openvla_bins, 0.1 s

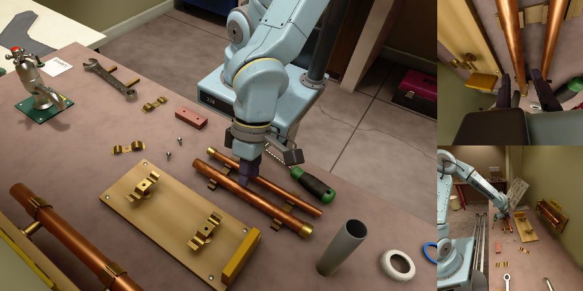R 50 62 566, -6 90 44, 55 -33 77, 33. Camera 530, 3 -66 -75

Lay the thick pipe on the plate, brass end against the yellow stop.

128 131 130 128 128 128 117
